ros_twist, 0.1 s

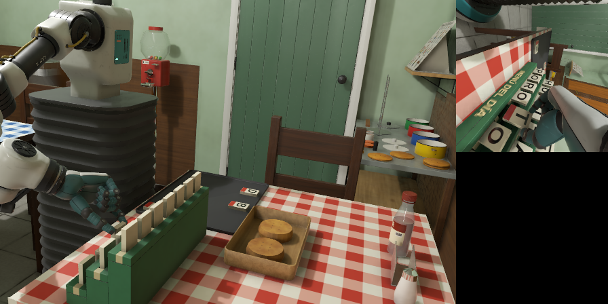R 421 -549 106, 82 -1 -58, -5 99 -10, 20, tips 15 21 125, 15 68 126, 7 45 63, -10 42 57, -22 42 51. Base. Camera 853 -1178 498, -29 91 -29, 94 33 7

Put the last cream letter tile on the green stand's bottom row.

twist: {linear: {x: 0.015, y: -0.001, z: -0.041}, angular: {x: 0.03, y: 0.20, z: -0.09}}
gripper: {position: 0.005}
thumb: {thumb_x: 0.000, thumb_y: 0.000, thumb_z: 0.000}
index: {index_x: 0.000, index_y: 0.000, index_z: 0.000}
middle: {middle_x: 0.000, middle_y: 0.000, middle_z: 0.000}
ring: {ring_x: 0.000, ring_y: 0.000, ring_z: 0.000}
little: {little_x: 0.000, little_y: 0.000, little_z: 0.000}
cmd_vel: {linear: {x: 0.000, y: 0.000}, angular: {z: 0.00}}
